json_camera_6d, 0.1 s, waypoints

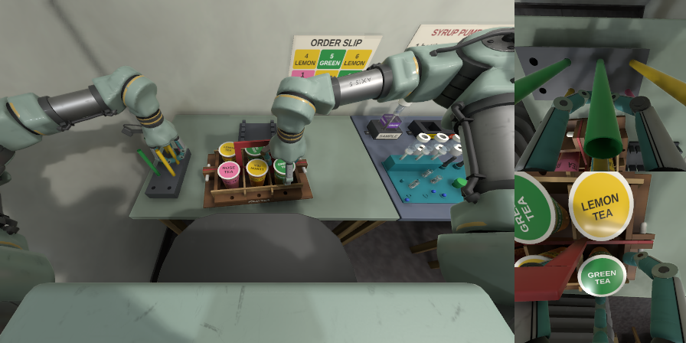R 80 -13 531, 3 50 87, 91 34 -23, 75, tips 0 -46 147, 39 23 147, -39 23 147. L -282 -49 585, 0 58 81, -51 -70 50, 7, tips 0 12 146, 10 -6 146, -10 -6 146. Base. Head 0 54. Camera 512, 0 -58 -81
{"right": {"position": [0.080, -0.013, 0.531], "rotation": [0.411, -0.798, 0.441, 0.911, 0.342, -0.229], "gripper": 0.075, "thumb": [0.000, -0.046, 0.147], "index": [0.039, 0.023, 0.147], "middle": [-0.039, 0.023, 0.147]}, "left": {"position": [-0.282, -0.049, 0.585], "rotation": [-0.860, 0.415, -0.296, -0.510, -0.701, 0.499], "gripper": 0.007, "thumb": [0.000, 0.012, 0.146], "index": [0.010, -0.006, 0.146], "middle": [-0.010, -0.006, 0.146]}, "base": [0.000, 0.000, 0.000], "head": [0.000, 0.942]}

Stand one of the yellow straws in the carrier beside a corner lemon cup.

{"right": {"position": [0.081, -0.034, 0.503], "rotation": [0.411, -0.798, 0.441, 0.911, 0.343, -0.229], "gripper": 0.077, "thumb": [0.000, -0.046, 0.147], "index": [0.040, 0.023, 0.147], "middle": [-0.040, 0.023, 0.147]}, "left": {"position": [-0.282, -0.055, 0.577], "rotation": [-0.860, 0.413, -0.300, -0.510, -0.697, 0.504], "gripper": 0.000, "thumb": [0.000, 0.009, 0.145], "index": [0.006, -0.003, 0.144], "middle": [-0.007, -0.005, 0.144]}, "base": [0.000, 0.000, 0.000], "head": [-0.003, 0.941]}
